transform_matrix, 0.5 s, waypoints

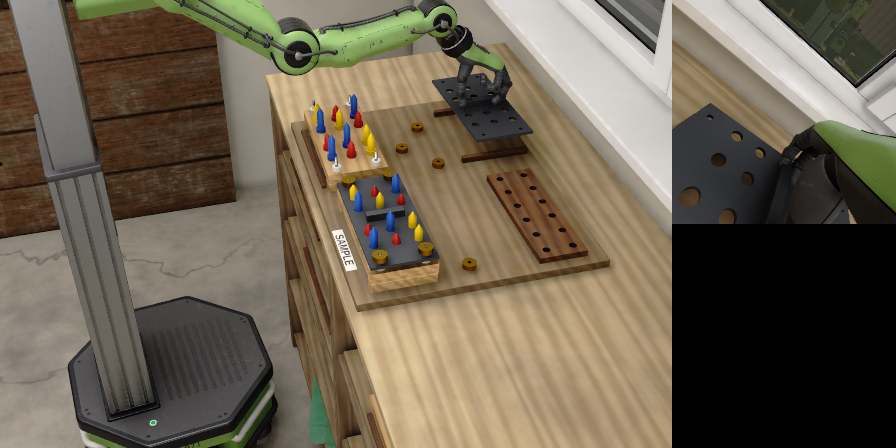R 718 -260 106, -1 -8 -100, 99 -13 0, 58, tips 14 6 125, 25 85 125, 6 73 124, -10 40 59. Base. Camera -104 -1752 1060, 25 76 -60, 94 -34 -4
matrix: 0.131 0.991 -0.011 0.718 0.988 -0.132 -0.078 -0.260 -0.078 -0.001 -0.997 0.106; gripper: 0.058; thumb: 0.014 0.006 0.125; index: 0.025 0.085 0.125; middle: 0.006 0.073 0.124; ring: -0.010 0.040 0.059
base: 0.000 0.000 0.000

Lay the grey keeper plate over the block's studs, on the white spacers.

matrix: 0.127 0.992 -0.016 0.651 0.989 -0.128 -0.078 -0.251 -0.080 -0.006 -0.997 0.154; gripper: 0.043; thumb: 0.017 0.026 0.123; index: 0.023 0.066 0.123; middle: 0.007 0.073 0.125; ring: -0.010 0.041 0.056
